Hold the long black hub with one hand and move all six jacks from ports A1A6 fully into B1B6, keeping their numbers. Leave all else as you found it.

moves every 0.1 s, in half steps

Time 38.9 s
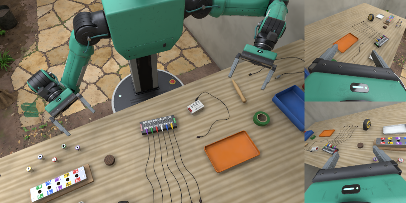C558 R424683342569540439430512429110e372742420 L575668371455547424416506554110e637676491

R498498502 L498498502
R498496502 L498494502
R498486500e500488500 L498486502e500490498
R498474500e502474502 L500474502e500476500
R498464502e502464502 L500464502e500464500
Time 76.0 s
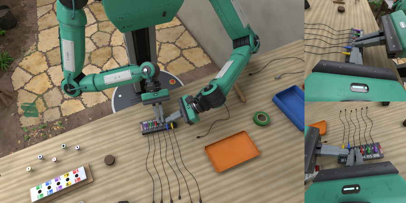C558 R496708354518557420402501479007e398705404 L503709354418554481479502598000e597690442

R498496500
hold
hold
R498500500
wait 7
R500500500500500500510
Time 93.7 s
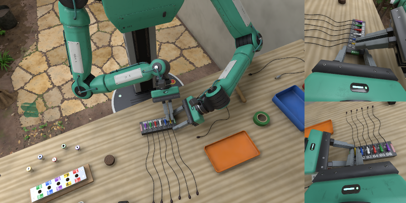C558 R506707356517559421402501480007e410706402 L508714355421558483479501598054e600688444

R500508500
R500514500502500500500
R500520500
R500522500
hold
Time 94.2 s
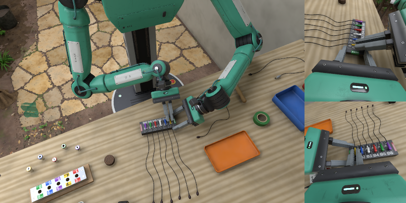C558 R506709356517558420402501481007e409706402 L508714355421558483479501598054e600688444

hold
R498504500
R498498500502500502500
R498496500
R498496500500500500500
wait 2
R498498500
hold
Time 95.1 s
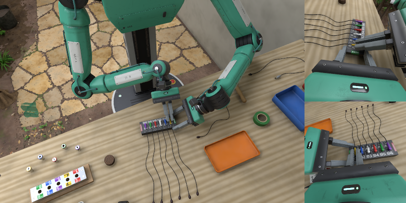C558 R506709356516559421402501480007e409706402 L508714355421559483479500598054e600688444

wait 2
R498498500500500500510 L500508502
R498498500500500500505 L500504502501500494514
R498490500 L500502502
R498480502 L498496502
R499474504 L501492504500500500500
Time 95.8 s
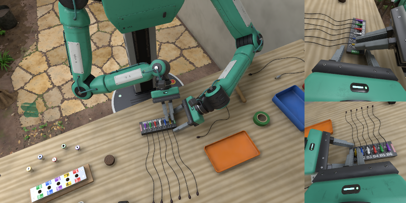C558 R506706356516559421402501480012e410706402 L508714355422560483479501598068e600688443

R497470507 L505490503498500502500
R492466512 L511478504499500504500
R486462518500500500529 L518464506499500506500
R479458523 L524452507
R471458527 L526444508
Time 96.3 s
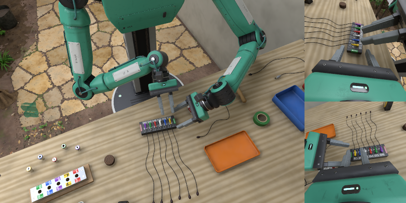C558 R503697359517559421402501480041e411706400 L512706356420557482479501598068e604686445

R467464528 L528440508
R465468528 L528442508
R467474528 L526448506
R473478525e493510524 L520458508
R481484517e499514533 L513470505
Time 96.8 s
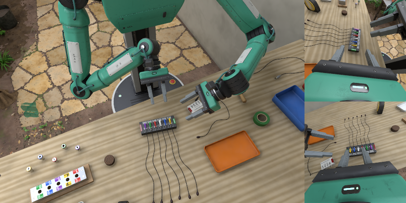C558 R495688366517559421402501480041e408706403 L520692358420557482479501598068e611679446

R488490511e502512526 L509480504
Re501506514
hold
hold
hold
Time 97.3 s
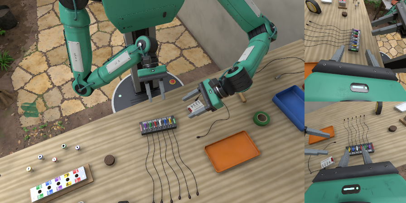C558 R493687368516559421402501480041e408708407 L521689358420557482479501598068e612678446

hold
hold
hold
R498500502
hold
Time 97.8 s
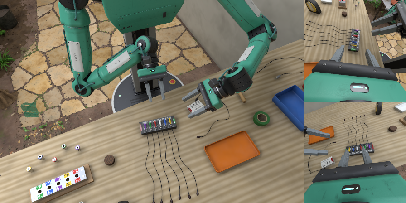C558 R493687368516559421402501480041e408708407 L521690358420557482479501598068e612678446

hold
hold
hold
hold
hold
hold
hold
R498498502
done
